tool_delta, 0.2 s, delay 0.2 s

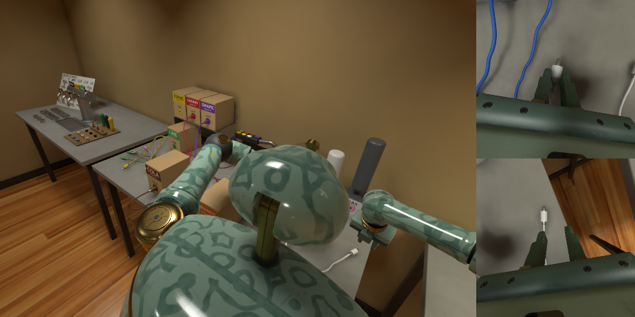R 449 611 517, 26 94 21, 67 -2 -74, 30. L 296 660 687, 40 87 30, 59 0 -81, 16. Base. Camera 732, 2 51 86, 100 -4 0

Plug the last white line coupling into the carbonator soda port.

R501473512498501507500 L500500500500500500484 B500500500
